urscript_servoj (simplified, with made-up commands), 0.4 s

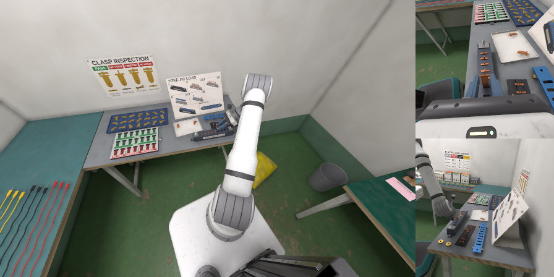R joints 42 57 85 45 76 34, 555 -239 87, 17 77 -61, 98 -22 0, 24. Torso joints 540. Camera -7 116 766, 57 -28 -77, -44 -90 0
servoj([0.7342, 1.0026, 1.4809, 0.7917, 1.3210, 0.5852])
rq_move(198)
set_torso([0.540])

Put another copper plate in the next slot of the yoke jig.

servoj([0.7328, 1.0214, 1.4733, 0.7921, 1.3111, 0.5776])
rq_move(202)
